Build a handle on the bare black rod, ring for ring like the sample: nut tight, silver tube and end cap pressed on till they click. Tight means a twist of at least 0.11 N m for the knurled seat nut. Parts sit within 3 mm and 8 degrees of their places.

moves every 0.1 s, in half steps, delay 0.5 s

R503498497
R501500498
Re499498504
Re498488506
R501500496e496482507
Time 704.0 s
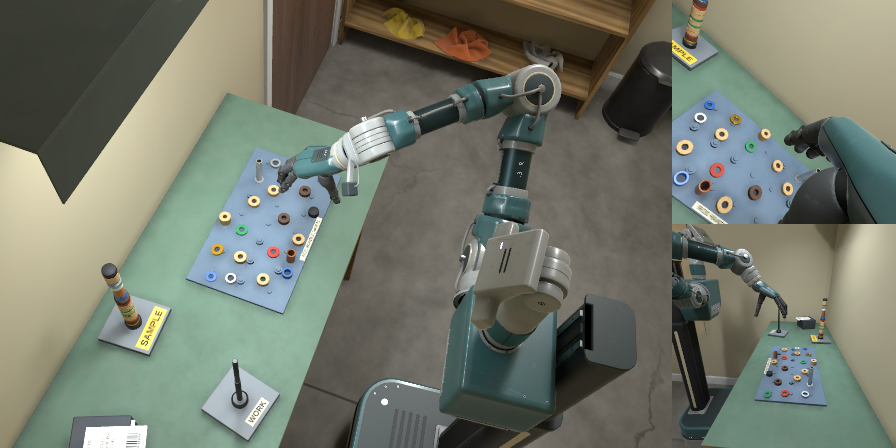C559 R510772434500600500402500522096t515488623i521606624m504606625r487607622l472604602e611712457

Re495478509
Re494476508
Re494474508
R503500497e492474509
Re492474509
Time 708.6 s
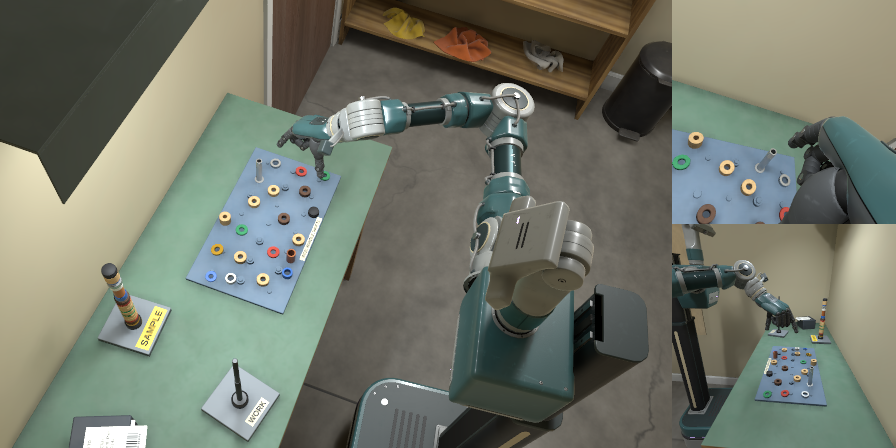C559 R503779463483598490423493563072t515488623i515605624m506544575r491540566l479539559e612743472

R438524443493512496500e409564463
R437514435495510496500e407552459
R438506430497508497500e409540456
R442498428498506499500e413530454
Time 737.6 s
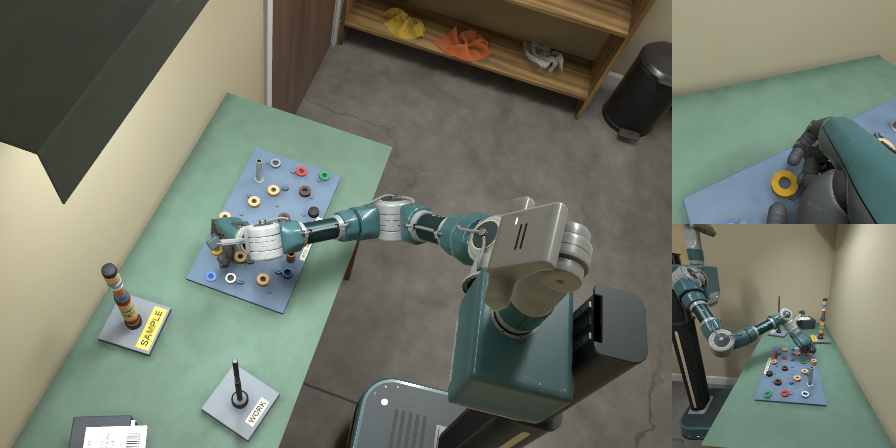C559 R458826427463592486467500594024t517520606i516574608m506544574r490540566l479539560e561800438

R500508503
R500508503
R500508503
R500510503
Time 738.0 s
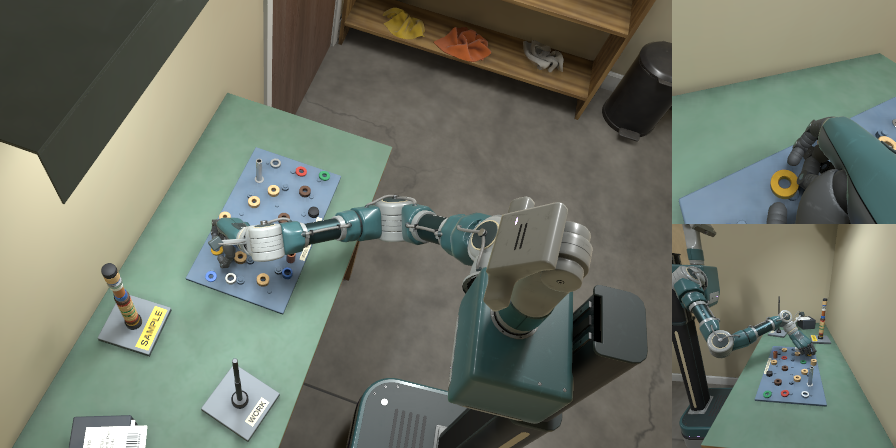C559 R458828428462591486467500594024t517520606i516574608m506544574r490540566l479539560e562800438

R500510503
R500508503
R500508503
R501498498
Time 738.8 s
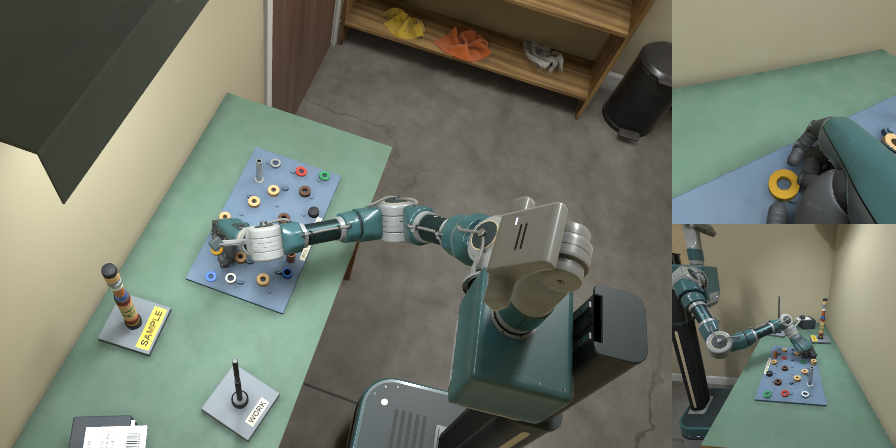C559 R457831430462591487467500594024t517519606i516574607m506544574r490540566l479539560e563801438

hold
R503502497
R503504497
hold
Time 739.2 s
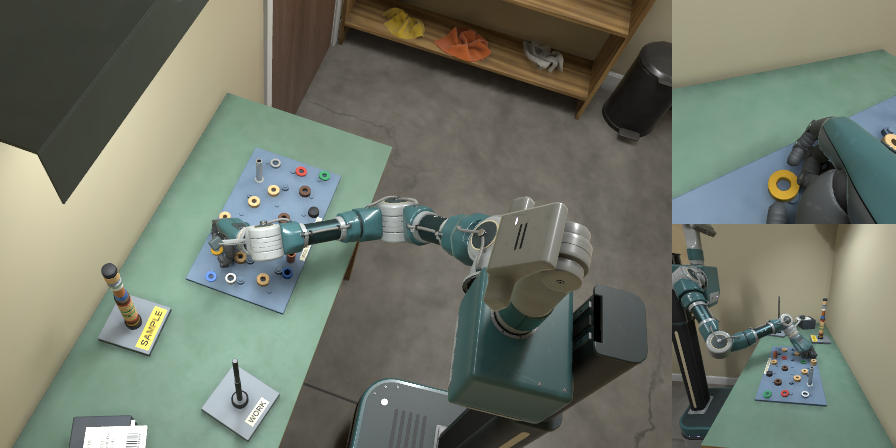C559 R458831430462591487467500594024t517519606i516574607m506544574r490540566l479539560e563801438

hold
R501504498500500497500i499500501
R501502496498500493500t499499501
R501502496499500492500
R501502496498500490500
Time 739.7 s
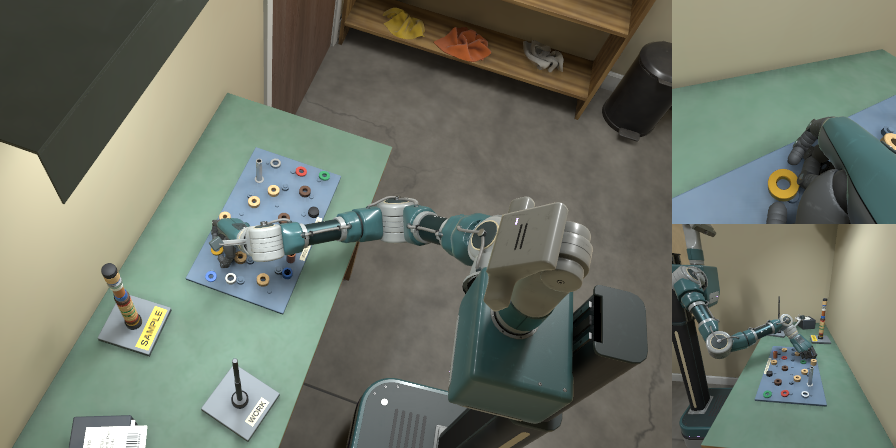C559 R458831430462591487467500594024t517520606i517575607m506544574r490540566l479539560e563801438

R501502496498500490500
R501500496498500490500
R501500496498498490500
R501500496498498490500
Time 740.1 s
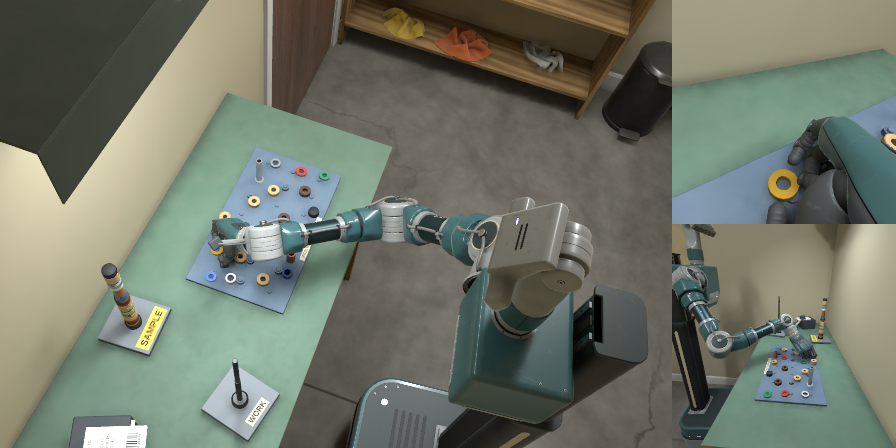C559 R458831430463592486467501594025t517519606i516575607m506544574r490540566l479539560e563801438

R501500496499500492500t500501500
R501500496499500492500
R503502497
R501504498
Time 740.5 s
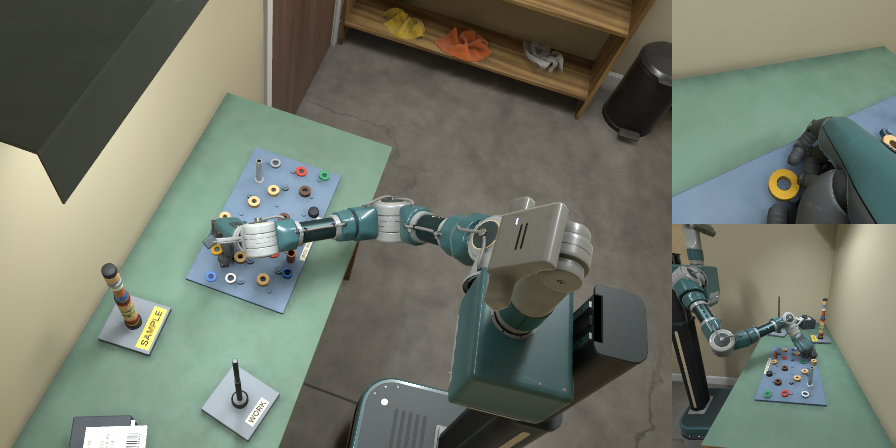C559 R458831430469594485467504594025t516519607i516575607m506544574r490540566l479539560e560800437

hold
hold
Rt500502500i500498501
Rt501507500i501492501
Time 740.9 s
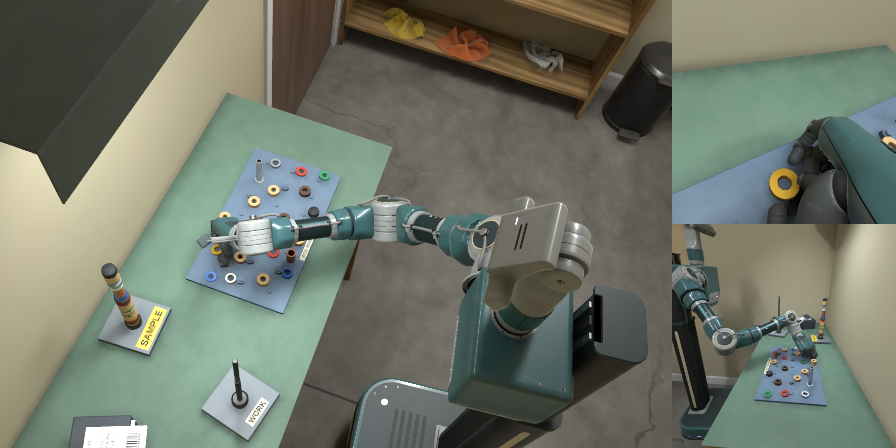C559 R458831430475596484467507594025t516519607i516575608m506544574r490540566l479539560e558799436

Rt501508500i501494501
Rt500502499i500498499m500500499r500500499l500500499
Rt500503498i500497498m500500497r500500497l501500497
Rt500504498i500495498
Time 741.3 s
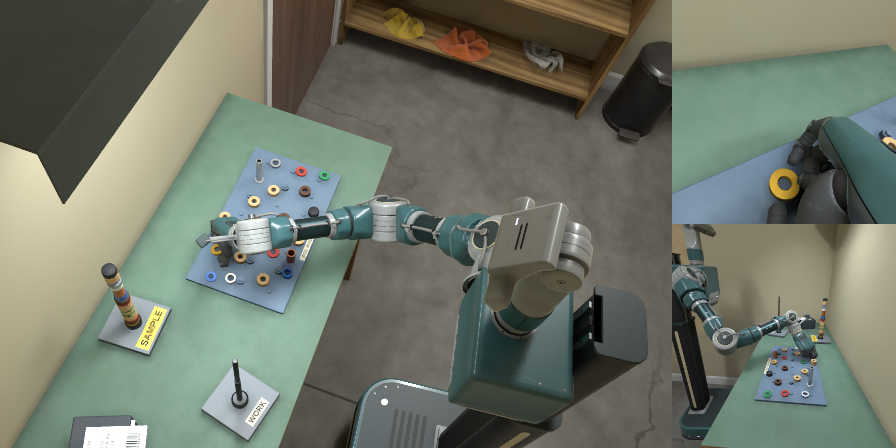C559 R458831430476596484467507594024t516520607i516574607m506544574r490540566l479539560e557799436

Rm500500497r500500497l501500497
Rt501505499i501495500m500500497r500500497l501500498
Rm500500497l500500498
Ri501495499m500500497r500500497l500500498
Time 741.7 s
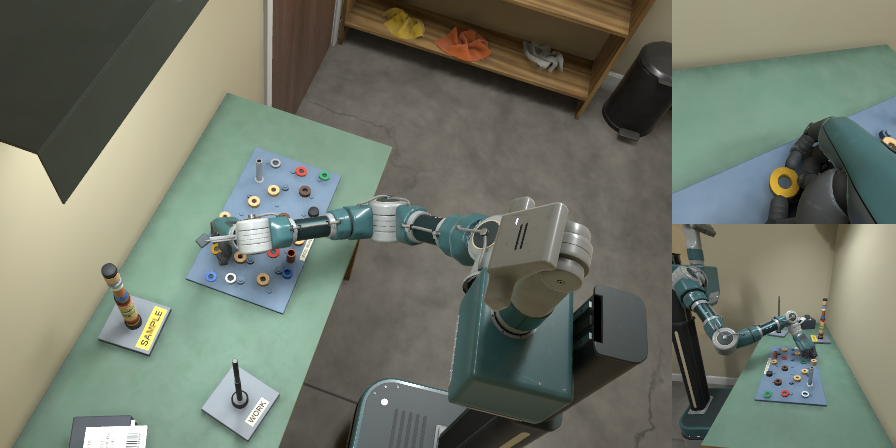C559 R458831430476596484467508594016t517525606i517569607m506544574r490540565l478539559e557799436

Rt500506498i500494498m500500497l500500498
R501500496m500500497r500501497l500501498
R501490496
R503476497500498500500m500500497r499501498l500501498
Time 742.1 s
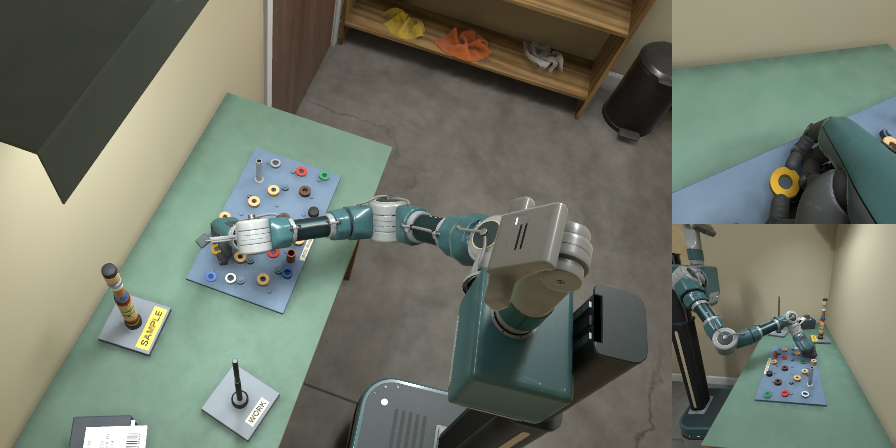C559 R458832430476596484467508594014t517527606i518567607m506544570r490540561l479539556e557799436

R501454498499490502500t501505499i501495499r499501498
R502438494497482503500t500502499i500496499m500501498l500501499
R509426471497472503500i500497499m500501501r500501500e502476525
R516420443499464504500t500502499m500500502r500501502l500500501e499478523
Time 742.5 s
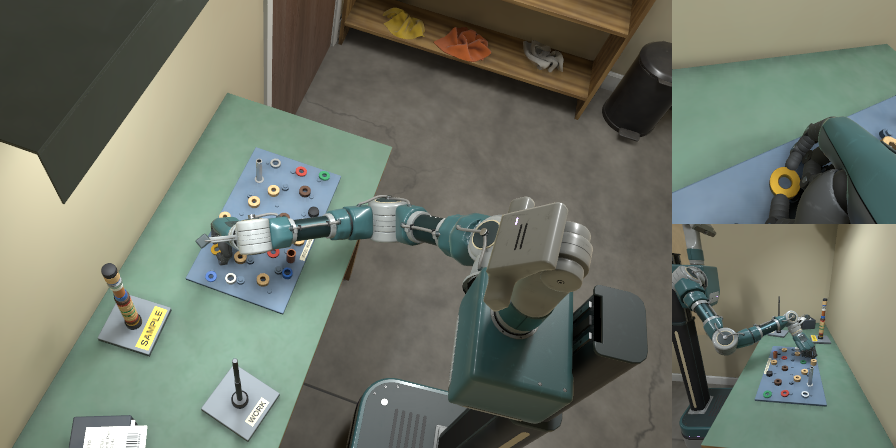C559 R458831430476596484467508594013t517527606i517567607m506544566r491541558l479540553e557799436

R520418423499460504500r500500502l501499502
R521422416496460505500
R522422414496460505500t500503499i501495499
R522424414496460505500t500504499i501495498m500500499r500501499l500501499
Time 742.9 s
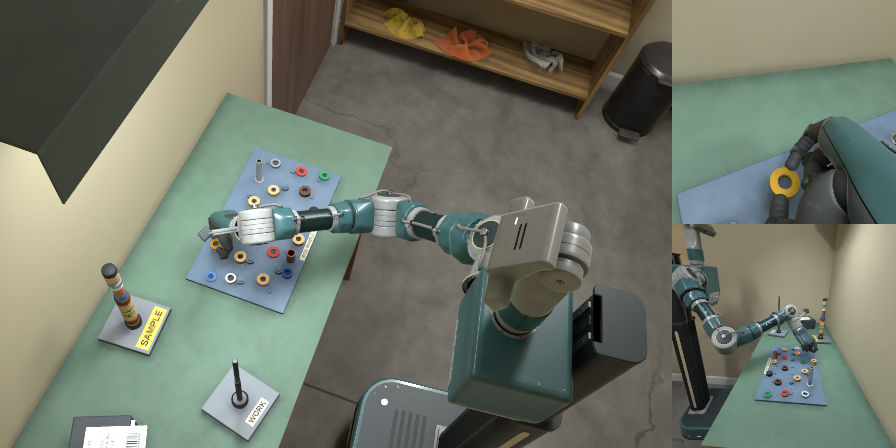C559 R458822428476595480458508590014t517527606i517567607m506544563r490542556l478541552e557797438

R522424414497458503500i501494498m500501498r500501498
R521424413498458506500t501505498l500501498
R522424414498460506500r500501498e466474490
R522424414496460505500t501504499i501495499m500500499
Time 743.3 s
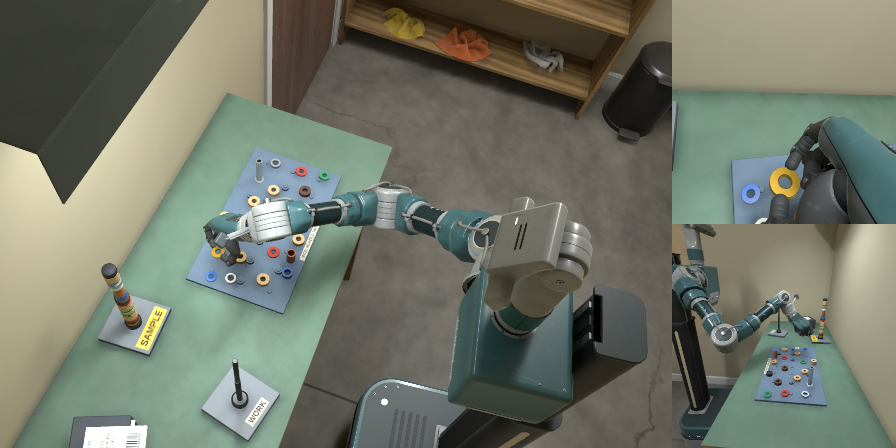C559 R462805413480594473434507575014t517527606i517567607m506544565r490542559l479540553e556793442

R522424414497460503500t500505499i501495498
R522426414497460503500t500505498i501494497
R521424413498460506500t500503499i501496498
R522426411498460506500t500502499i500497499m500500501r500499501l500500501
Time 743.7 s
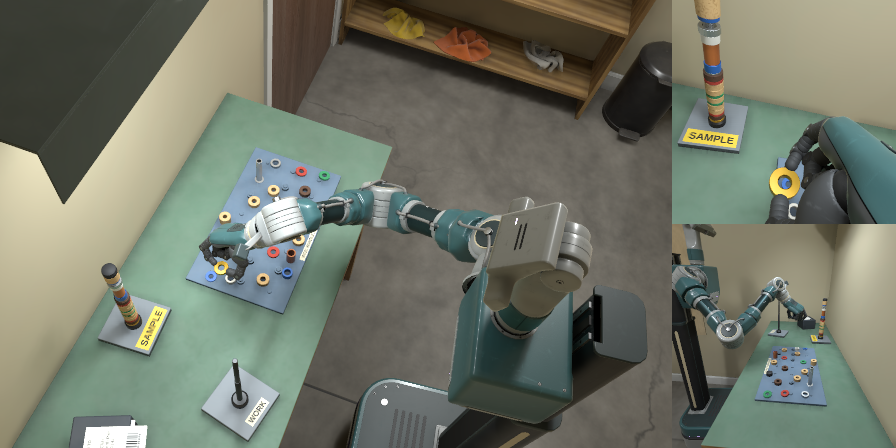C559 R466789395485593467415505552014t517527606i517567607m506545564r490543557l478542552e551790440

R524440406496460505500m500499502r500499502
R525458401497460503500m500499503l501499502
R522478411497466503500r500499502
R518490429497474503500
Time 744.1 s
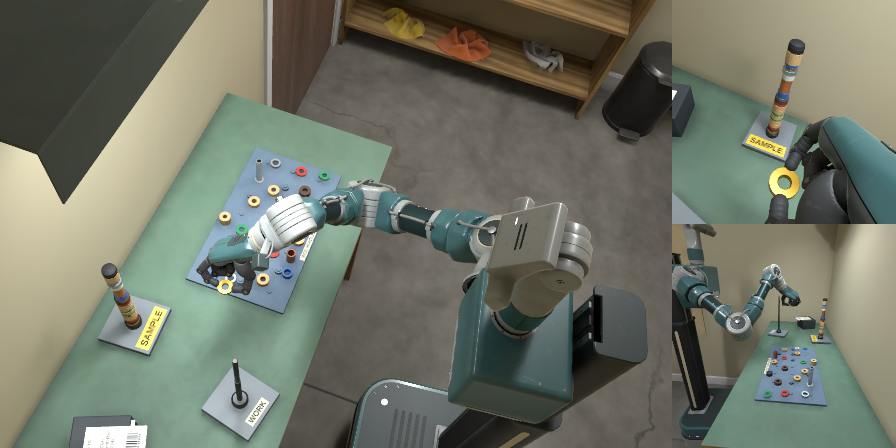C559 R471774377493592462403503526014t517527606i518566607m506545563r490543556l478542551e542784436

R513500456499486502500
R508500475499494502500
hold
hold
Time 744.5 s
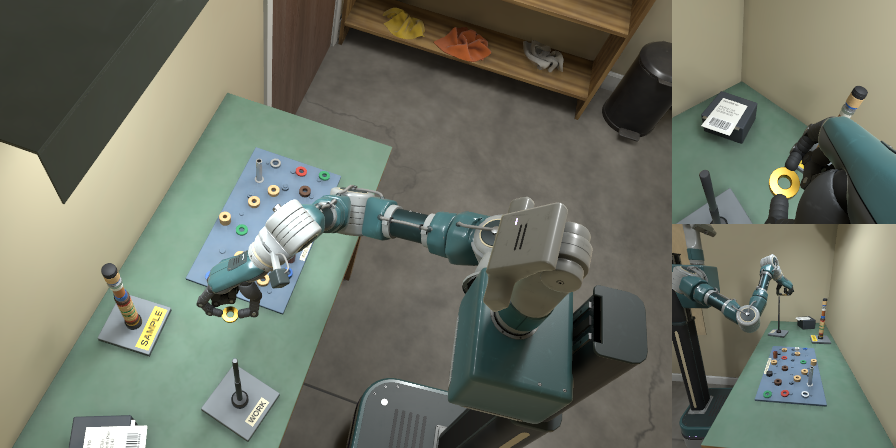C559 R476763357501592460400500497014t517527606i517567607m506544565r490542558l478541553e532778427

hold
R504504483
R505508465
R509514452
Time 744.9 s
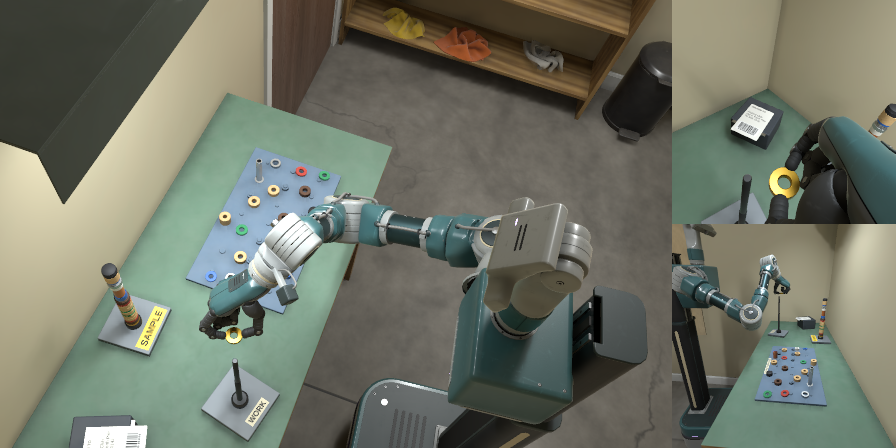C559 R477762349504591459401499488014t517527607i517567607m506544566r490541559l479541553e529778422

R507516454e492494491
R506516468e496488507
R503514490m500500501l500500501e503492515
R503514497t499502499e505502509
R503512497
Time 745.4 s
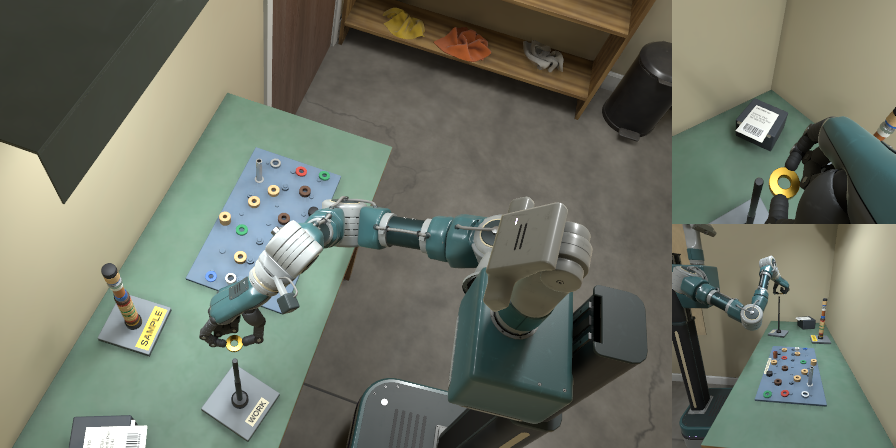C559 R478763345504591459401499488014t517527607i517567607m506544566r490541559l479541553e529778420

hold
R501502498
hold
hold
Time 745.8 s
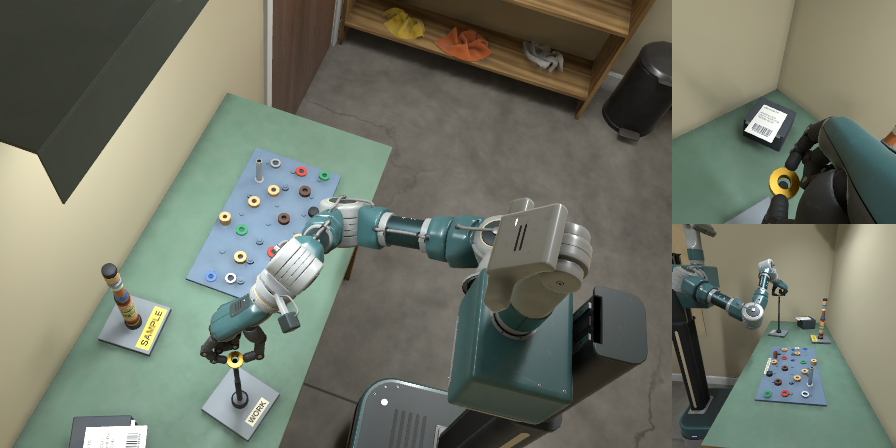C559 R479767340504591459401499488014t517527607i517567607m506544566r490541559l479541554e528777420

R501514498
R503532497
R503554497
R503568497
R503578497
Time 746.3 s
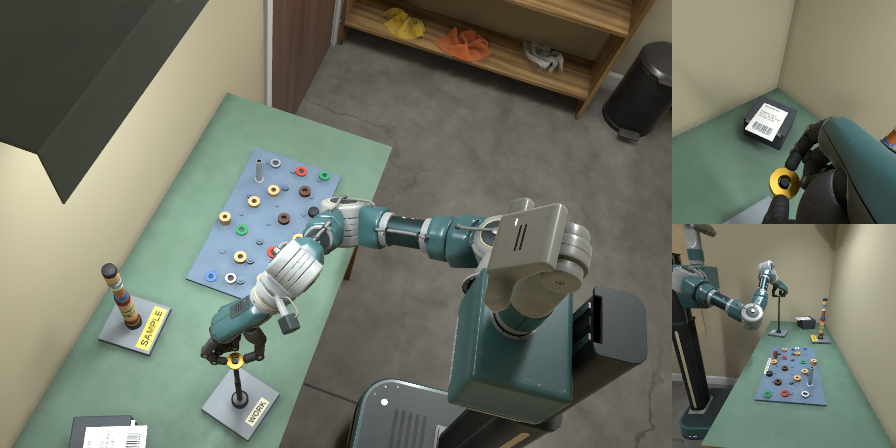C559 R479768340504591459401499488014t517527606i517567607m506544567r490541559l478541554e529778421

R503580497
R503570497
R503558497
R501542498
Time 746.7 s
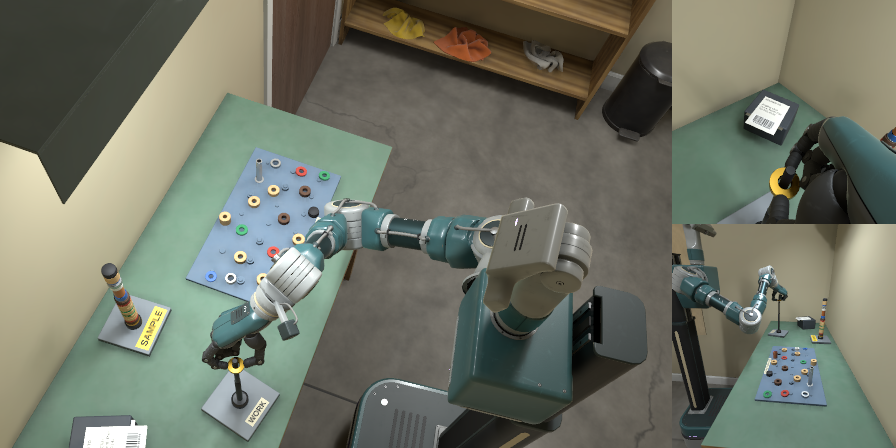C559 R479776340504591459401499488014t517527606i517567607m506544567r490541559l478541554e531782421

R501528498
R503512497
R503504497
hold
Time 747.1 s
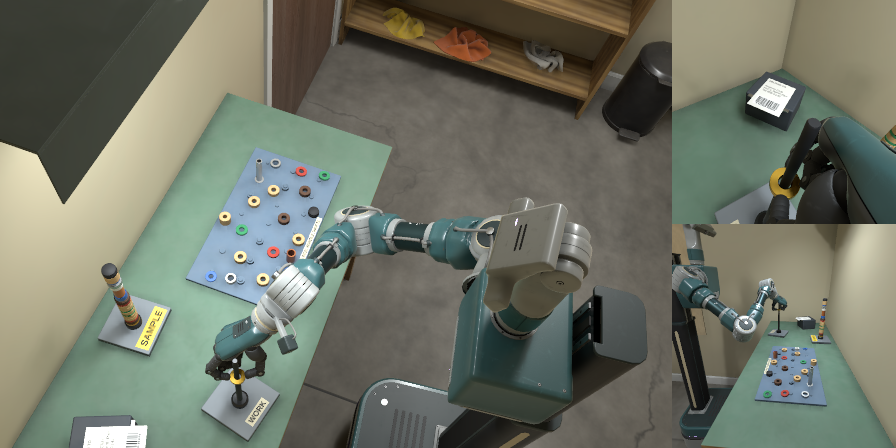C559 R479792340504591459401499488014t516527606i517567607m506544567r490541559l478541554e538791423

Rt501503499i501496498m500500499l500500499
Rt501504499i501495498m500500498r500501499
R501498498i501494498r500501498l500501498
Rt501505499m500501498
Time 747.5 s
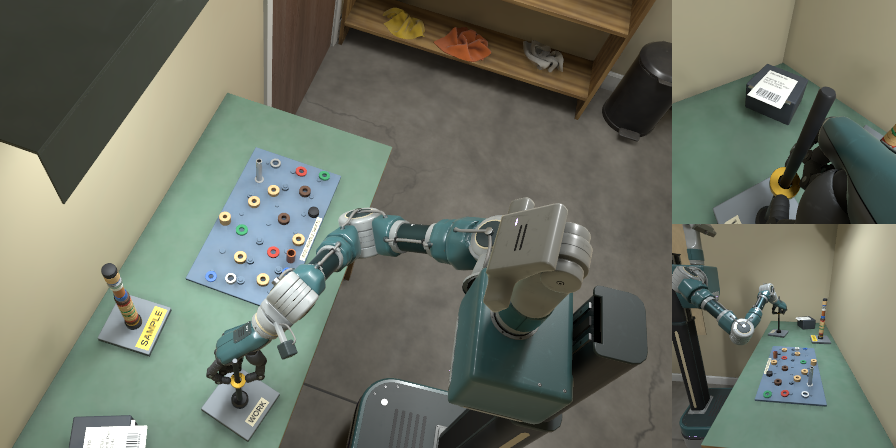C559 R478797340503591459401498488014t516527606i517567607m506544567r490541559l478541554e541794424

R500500497m500501498r499501498l500501498
R501504496t500503499i500497499
Rt500502499m500500501r500500501l501500500
Rm500499502l501499502
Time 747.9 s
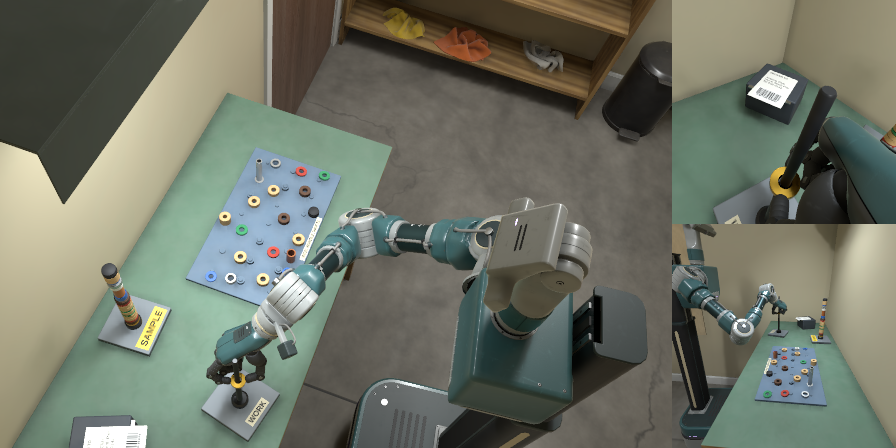C559 R478797340504591459401499488014t517527606i518567607m506544565r490542559l478541553e541794424

Rr500499502
Rm500500502
R501502498
R501514498
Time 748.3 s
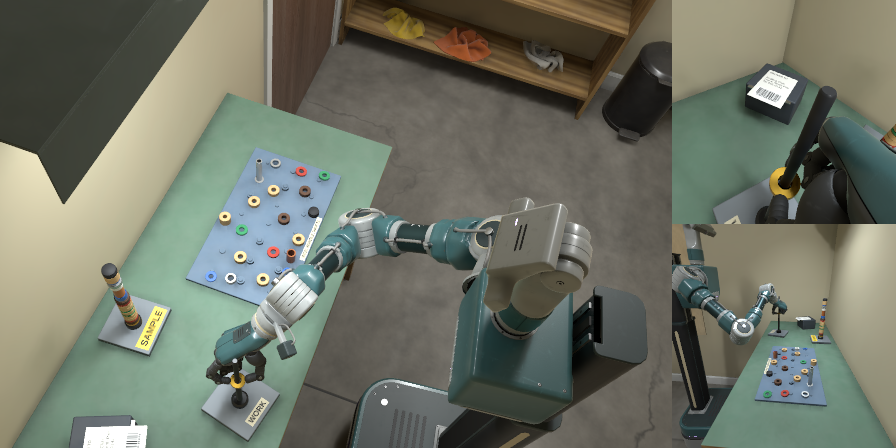C559 R478797340504591459401499488014t517527607i517567607m506545563r490543556l478542551e541794424

R503532497
R503552497
R503566497r500500501
R503574497t501503499i501496498r500501500
